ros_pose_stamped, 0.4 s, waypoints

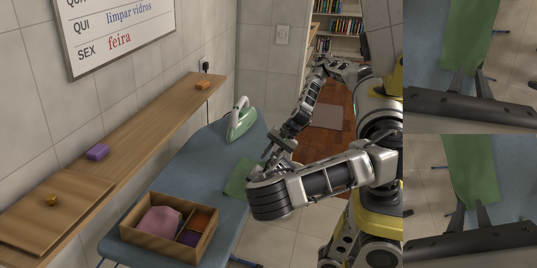R 363 -161 914, 49 29 -82, 87 -6 50, 24. L 377 60 914, 46 -34 -82, -86 5 -50, 24. Base. Camera 236 941 1653, 30 -81 -50, -94 -33 -2
right_pose: {position: {x: 0.3627, y: -0.1608, z: 0.9143}, orientation: {x: 0.667, y: 0.683, z: 0.288, w: 0.079}}
right_gripper: {position: 0.0238}
left_pose: {position: {x: 0.3772, y: 0.0604, z: 0.9139}, orientation: {x: -0.624, y: 0.723, z: -0.291, w: 0.068}}
left_gripper: {position: 0.0238}
base: {forward: 0.0000, left: 0.0000, turn_left: 0.000}

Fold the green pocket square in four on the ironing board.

right_pose: {position: {x: 0.3479, y: -0.1799, z: 0.9759}, orientation: {x: 0.668, y: 0.687, z: 0.285, w: 0.019}}
left_pose: {position: {x: 0.3569, y: 0.0854, z: 0.9491}, orientation: {x: -0.705, y: 0.662, z: -0.249, w: 0.052}}
